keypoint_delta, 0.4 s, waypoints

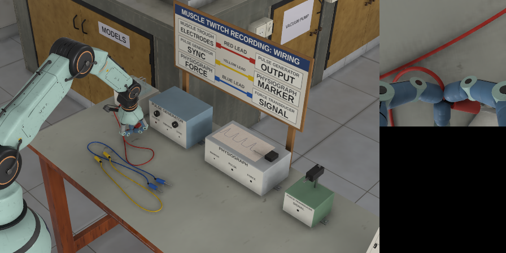R -212 1279 1718, 0 96 28, 65 -21 73, 4, tips 0 -8 133, 9 5 133, -11 5 133. Base. Camera 1308, 0 59 81, 100 -1 0

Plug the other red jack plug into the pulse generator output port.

R514496493513500506511502495t500503498i494497496m505498497 B500500500
